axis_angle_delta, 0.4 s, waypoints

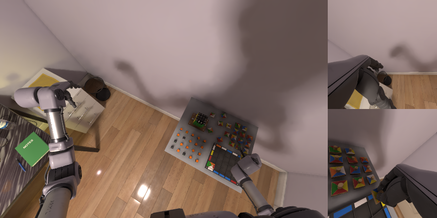R 140 -537 63, 0 -2 -100, 3 -100 2, 4, tips 15 36 124, 21 54 126, 5 55 125, -12 41 56, -27 39 52. L 592 424 337, 0 0 -100, -100 0 0, 96, tips 15 12 123, 26 -105 124, 5 -106 125, -16 -106 122, -40 -102 103. Base. Camera 215 -8 946, 36 -5 -93, -14 -99 0

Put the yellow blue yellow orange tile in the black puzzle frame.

right position: -1.6 1.4 -2.1; rotation: 0.95 0.31 0.10 0.2; gripper: 0.0; thumb: 0.1 0.9 -0.3; index: 0.0 -0.5 -0.2; middle: 0.0 -0.4 -0.2; ring: 0.0 0.0 0.0; little: 0.0 0.1 -0.1
left position: 0.0 0.0 0.0; rotation: 0.85 -0.51 0.10 0.1
